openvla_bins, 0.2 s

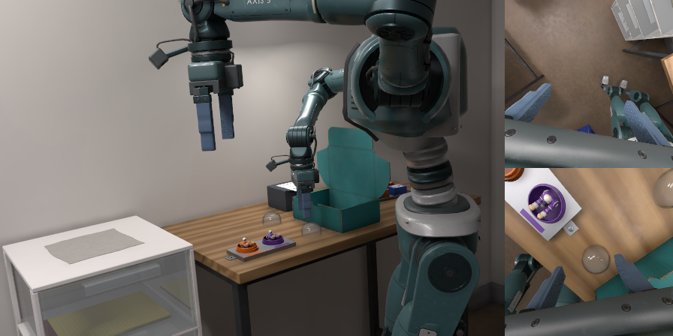R 146 118 1540, 7 98 19, -9 -19 98, 76. L -55 -50 887, 8 98 19, 20 -20 96, 110. Base. Camera 501, -8 -98 -19

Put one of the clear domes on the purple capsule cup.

138 133 136 127 118 125 176 128 128 128 128 128 128 255 128 128 128
